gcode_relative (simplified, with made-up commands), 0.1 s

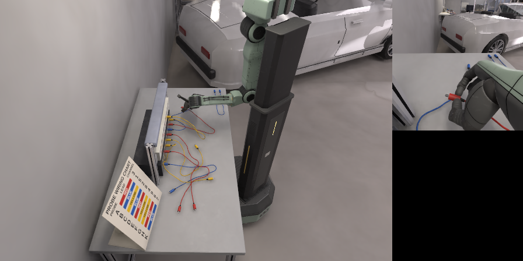R 382 256 882, 46 26 -85, 48 -88 -1, 0, tips 23 41 128, 26 67 131, 8 54 75, -14 51 67. Base. Camera -769 1047 1977, 58 -45 -68, -62 -78 -1

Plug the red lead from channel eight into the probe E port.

G91 G1 X0.0 Y0.0 Z0.0 A0.0 B0.0 C0.0 S0.3
